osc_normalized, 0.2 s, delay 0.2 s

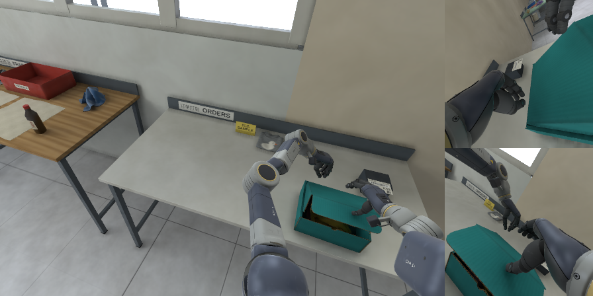R 525 -36 254, 40 28 -88, 84 29 47, 80, tips 15 0 124, 21 95 125, 4 94 125, -13 95 122, -28 95 107. L 684 50 186, -2 -22 -98, -40 90 -20, 3, tips 15 -38 124, 21 -56 126, 4 -56 125, -13 -57 122, -27 -59 109. Base. Camera -106 276 923, 72 22 -66, 32 -95 4

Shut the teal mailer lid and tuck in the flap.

[0.000, 0.000, 0.000, 0.000, 0.000, 0.000, -0.66, -0.007, 0.002, -0.002, 0.000, 0.000, 0.000, 0.000, 0.000, 0.000, 0.000, 0.000, 0.000, 0.000, 0.000, 0.000, -0.002, -0.064, -0.099, 0.019, -0.008, -0.025, 0.94, 0.000, 0.000, 0.000, 0.000, 0.000, 0.000, 0.000, 0.000, 0.000, 0.000, 0.000, 0.000, 0.000, 0.000, 0.000, 0.000, 0.000, 0.000]
